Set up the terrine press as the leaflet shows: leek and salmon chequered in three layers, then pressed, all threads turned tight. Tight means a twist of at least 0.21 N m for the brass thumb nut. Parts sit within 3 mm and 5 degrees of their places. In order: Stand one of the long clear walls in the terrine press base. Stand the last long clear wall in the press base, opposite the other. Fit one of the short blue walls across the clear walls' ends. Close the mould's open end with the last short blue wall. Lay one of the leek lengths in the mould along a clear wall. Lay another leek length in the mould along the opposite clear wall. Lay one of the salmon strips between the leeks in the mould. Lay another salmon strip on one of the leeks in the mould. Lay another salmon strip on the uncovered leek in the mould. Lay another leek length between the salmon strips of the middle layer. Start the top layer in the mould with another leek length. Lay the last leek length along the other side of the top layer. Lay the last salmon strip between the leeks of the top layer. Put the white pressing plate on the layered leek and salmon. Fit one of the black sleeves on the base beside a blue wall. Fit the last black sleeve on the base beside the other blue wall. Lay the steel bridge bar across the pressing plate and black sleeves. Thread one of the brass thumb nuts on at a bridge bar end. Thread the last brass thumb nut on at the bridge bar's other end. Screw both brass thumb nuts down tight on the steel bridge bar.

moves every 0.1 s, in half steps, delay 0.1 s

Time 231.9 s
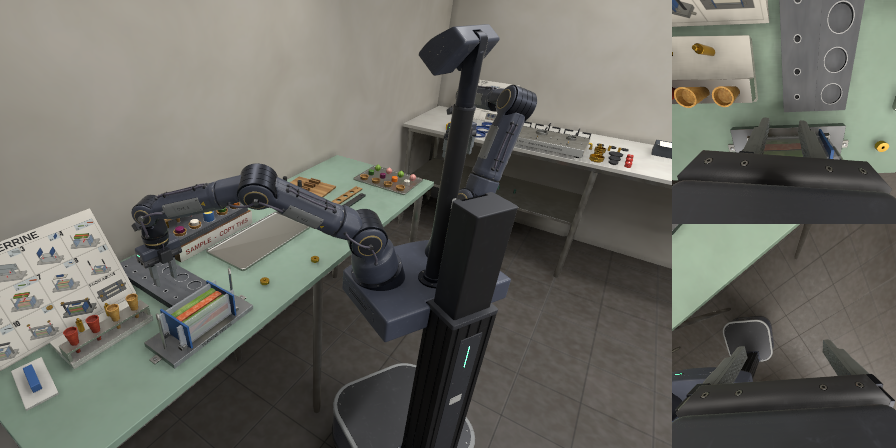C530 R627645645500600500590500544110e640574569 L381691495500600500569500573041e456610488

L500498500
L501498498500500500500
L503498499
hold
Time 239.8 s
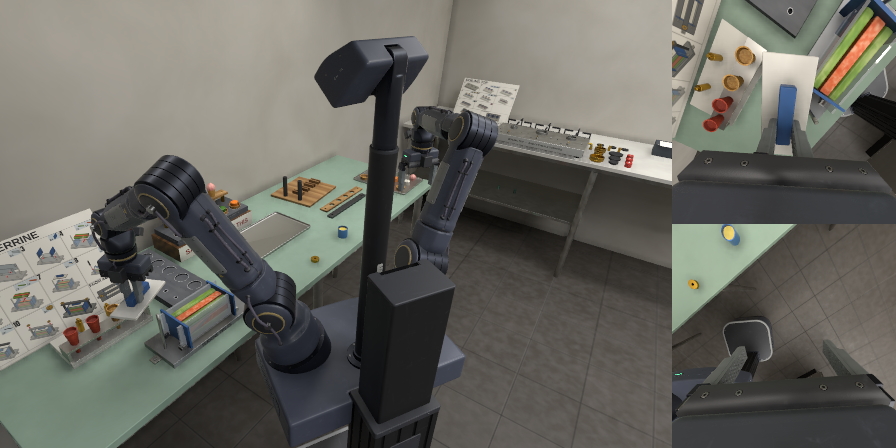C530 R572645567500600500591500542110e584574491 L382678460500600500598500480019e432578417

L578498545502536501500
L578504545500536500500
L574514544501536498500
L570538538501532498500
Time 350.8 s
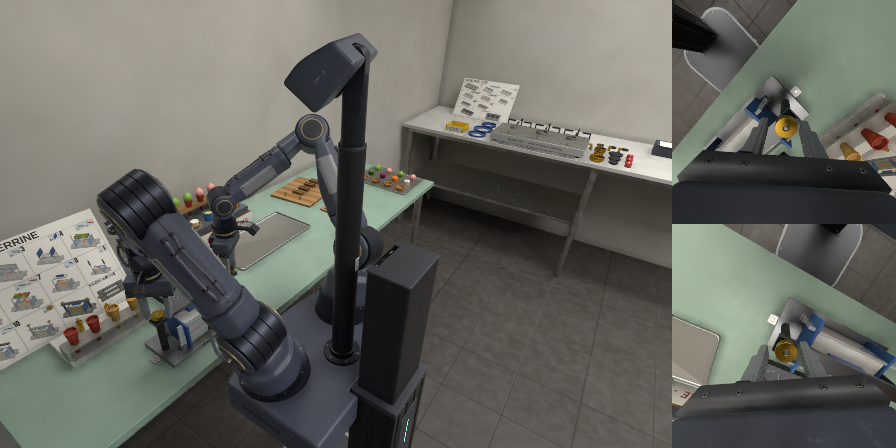C530 R427688505500600500493500400044e488591534 L392688454500600500400500490044e422579402

R502500501500500500460 L502498501500502500460
R503500499500500500460 L503498499500500500460
L503498499500500500461
R503498499500500500461
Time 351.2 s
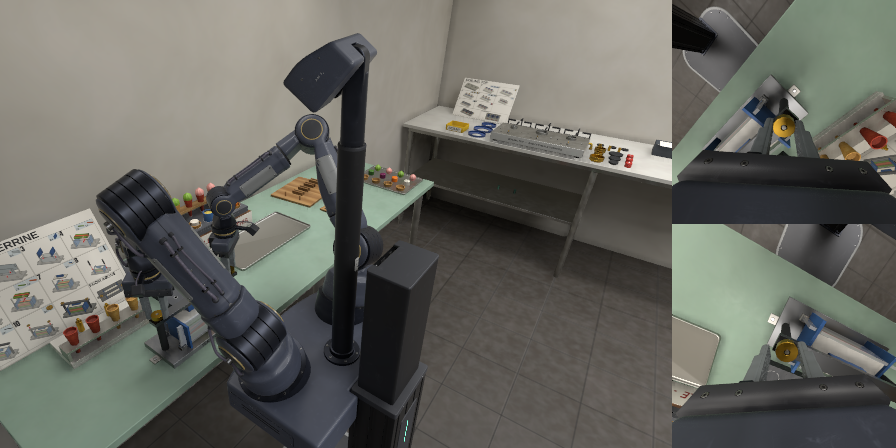C530 R426688504500600500493500400033e488591534 L391688454500600500400500491029e422579402

hold
R503498505502508501500 L507498498499506497500
R503498505502546501500 L507498498498538499500
R503498505502588501500 L507498498500572500500
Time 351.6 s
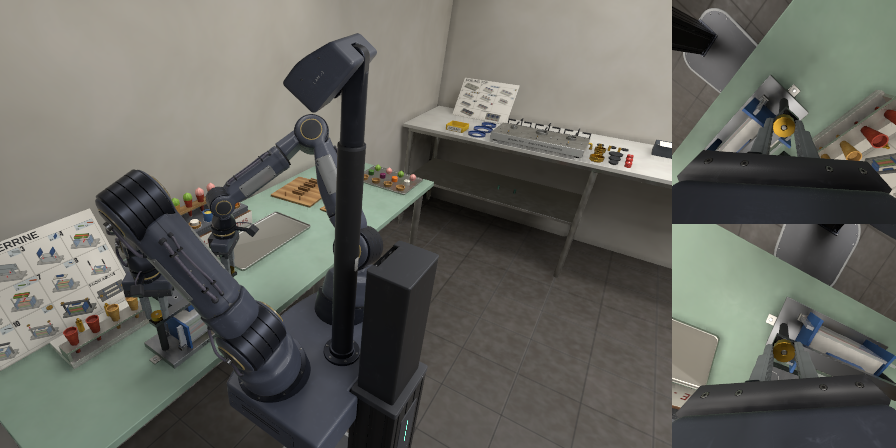C530 R426688504500600500480500402029e488590533 L391688454500600500400500502029e422579402

R503498505502608501500 L507498498501590498500
R503498505500610500500 L507498498498594499500e484510486
R503498505500608500500 L507498498498592499500
R503498505503610499500 L506498500500592500500
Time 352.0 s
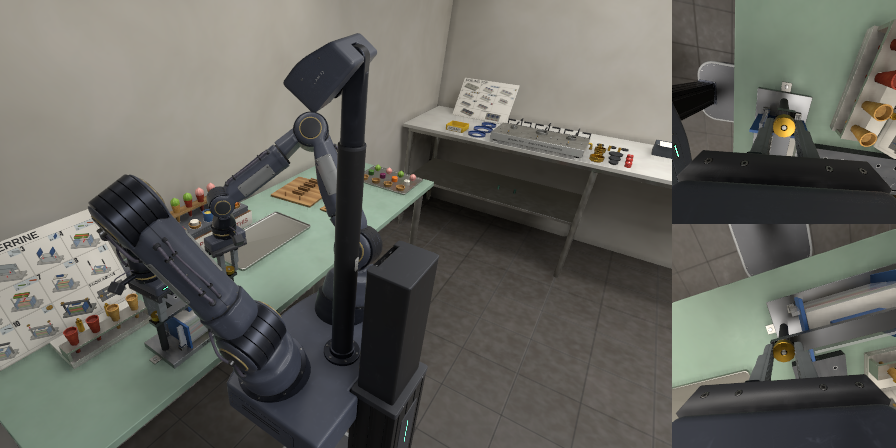C530 R426688504500600499415500447029e488586527 L391688454500600500424500565029e419581399

R503498505503608499500 L504498499500592500500
R503498505503610499500 L504498499500594500500
R503496505501608498500 L504498499500592500500
R503496505501610498500 L504498501500592500500
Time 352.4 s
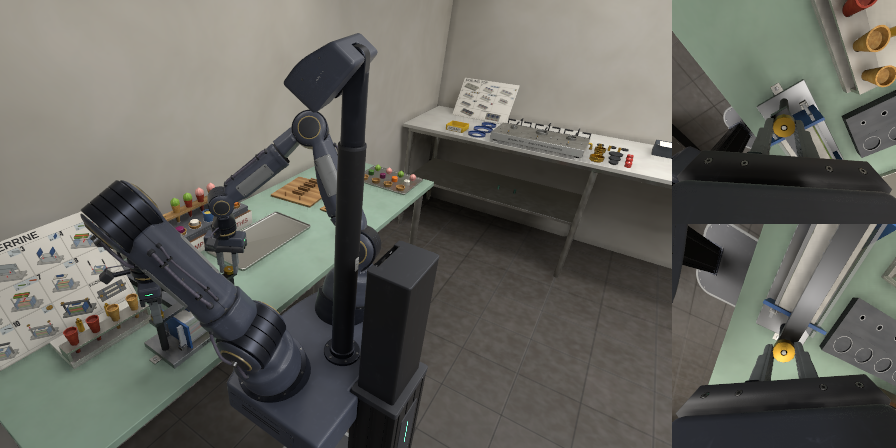C530 R426689504500600499403500525029e487583521 L391688454500600500483500599029e418582397

R503496505503610499500 L504498501500592500500
R503496505502608501500 L504498501500588500500
R503496505500610500500 L504498501500590500500e485512487
R503496505500610500500e496488461 L504498501500592500500
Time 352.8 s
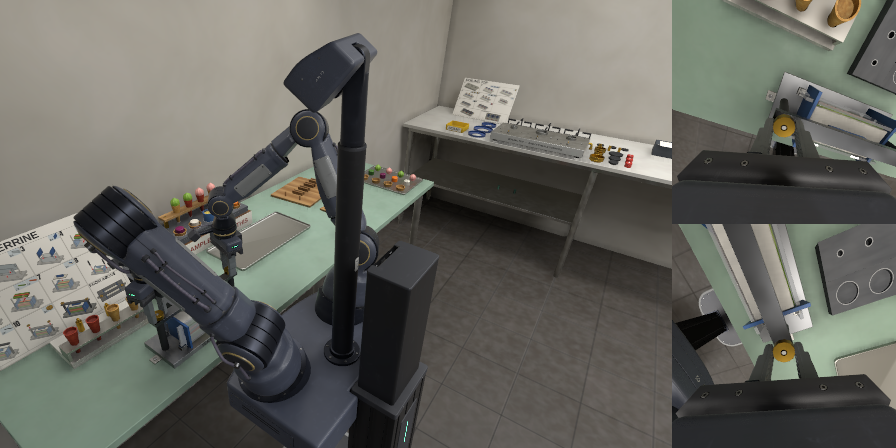C530 R426689504500600499452501588029e487581514 L391688453500600500550500587029e415584395

R503496505500610500500 L505498504500592500500
R503496505501608498500 L505498504500590500500
R503496505501608498500 L505498504500590500500
R503496505502610501500 L505496504500592500500
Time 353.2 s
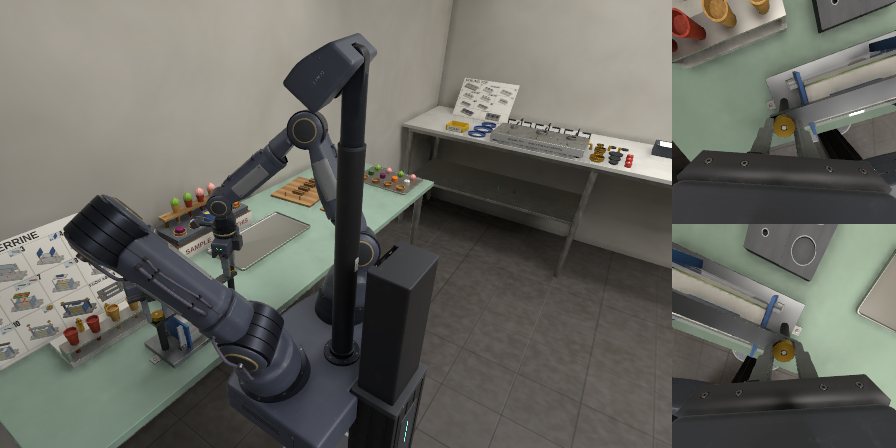C530 R426689504500600499532501595029e486578506 L391688453500600500594500535029e413586392

R502496507502608501500 L505496504500590500500e485514487
R502496507502608501500 L507496504502590501500
R502496507502610501500 L507496504502592501500
R502496507502612501500 L507496504502592501500
